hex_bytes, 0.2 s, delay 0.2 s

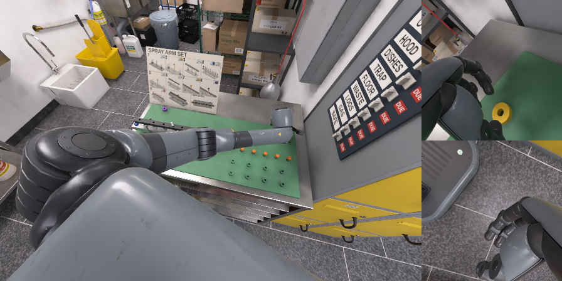R 272 918 -273, -40 62 -67, 31 78 54, 32, tips 17 23 124, 26 71 125, 6 71 124, -15 71 121. L 338 644 476, -1 100 1, -48 0 -88, 23, tips 17 -19 107, 26 -73 109, 6 -44 75, -13 -40 67. Base. Head 31 57. Camera 1559, 0 84 54, 100 0 0

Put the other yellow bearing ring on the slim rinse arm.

800800800800800800AD280080080080080080080080080080080080080680A839800800800C20800800800800800800800800800800800800800800800800800
